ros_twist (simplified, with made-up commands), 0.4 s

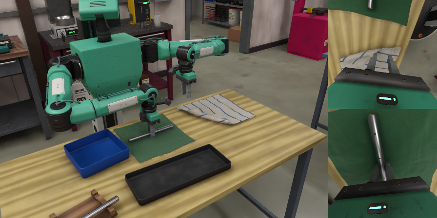R 478 14 13, 1 0 -100, 100 -3 1, 19. L 418 259 124, 2 0 -100, -100 3 -2, 32. Base. Camera 1462 -489 736, -76 44 -48, 53 85 -4

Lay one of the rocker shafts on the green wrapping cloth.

right_twist: {linear: {x: -0.001, y: 0.001, z: -0.001}, angular: {x: 0.00, y: 0.00, z: 0.00}}
right_gripper: {position: 0.034}
left_twist: {linear: {x: 0.000, y: 0.000, z: 0.000}, angular: {x: 0.00, y: 0.00, z: 0.00}}
left_gripper: {position: 0.032}
cmd_vel: {linear: {x: 0.000, y: 0.000}, angular: {z: 0.000}}
